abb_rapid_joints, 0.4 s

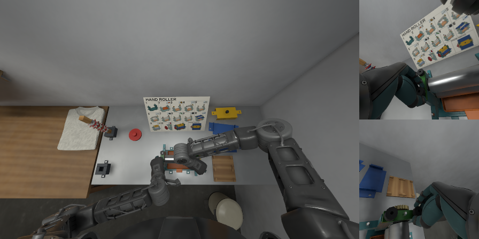R joints 63 19 -115 109 78 -98 -138, 224 -106 971, 0 -1 -100, -54 -84 1, 22, tips 15 26 124, 24 60 126, 6 64 125, -10 40 66. L joints -7 37 -69 129 -32 -94 91, 225 104 970, 1 0 -100, -94 -34 -1, 20, tips 15 -26 125, 25 -60 126, 6 -63 125, -10 -40 66. Torso joints 584. Base. Head 0 69. Camera 216 0 1722, 36 0 -93, 0 -100 0
T_ROB_R: MoveAbsJ [63.1,19.4,-115.0,109.4,78.2,-97.5,-137.6], vmax, fine, tool0;
T_ROB_R: g_MoveTo 21.8;
T_ROB_R: Set_thumb [14.7,25.6,123.8];
T_ROB_R: Set_index [24.5,60.4,125.7];
T_ROB_R: Set_middle [6.2,64.3,125.3];
T_ROB_R: Set_ring [-9.9,40.2,66.1];
T_ROB_L: MoveAbsJ [-7.5,36.6,-68.7,129.2,-32.3,-93.8,91.1], vmax, fine, tool0;
T_ROB_L: g_MoveTo 20.4;
T_ROB_L: Set_thumb [14.9,-26.3,124.7];
T_ROB_L: Set_index [24.8,-60.1,126.4];
T_ROB_L: Set_middle [6.2,-63.3,125.1];
T_ROB_L: Set_ring [-9.7,-40.4,65.7];
Set_torso [584.0];
Set_base [0.0,0.0,0.0];
Set_head [0.0,68.8];

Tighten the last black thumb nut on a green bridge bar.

T_ROB_R: MoveAbsJ [56.7,33.2,-103.8,108.9,88.0,-82.4,-110.4], vmax, fine, tool0;
T_ROB_R: g_MoveTo 2.0;
T_ROB_R: Set_thumb [16.9,44.1,119.3];
T_ROB_R: Set_index [22.6,52.1,122.6];
T_ROB_R: Set_middle [6.2,55.1,121.7];
T_ROB_R: Set_ring [-9.9,40.2,62.1];
T_ROB_L: MoveAbsJ [6.5,56.6,-77.3,134.3,-15.4,-58.1,61.6], vmax, fine, tool0;
T_ROB_L: g_MoveTo 1.4;
T_ROB_L: Set_thumb [17.1,-54.9,114.6];
T_ROB_L: Set_index [21.0,-46.0,120.3];
T_ROB_L: Set_middle [5.3,-48.8,119.4];
T_ROB_L: Set_ring [-9.7,-40.4,61.9];
